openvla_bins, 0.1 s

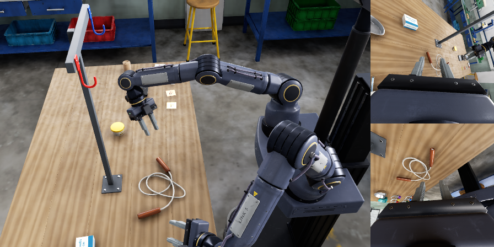R -138 26 1364, 37 87 33, 71 -49 50, 36. L -36 321 986, -66 -2 75, 14 -98 10, 41. Base. Camera 1953, 0 -72 -69

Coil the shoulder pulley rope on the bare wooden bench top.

done
